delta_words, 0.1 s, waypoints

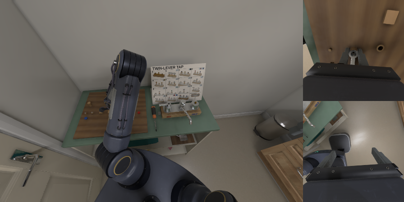R 470 297 100, 0 100 0, 90 0 -43, 110. L -225 701 387, 0 100 0, -9 0 100, 26. Base. Head 25 52. Camera 1584, 0 78 62, 100 0 0

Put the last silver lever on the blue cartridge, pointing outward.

R right 0 L up 13 tipaway 0 close 26 B500500500 E499500
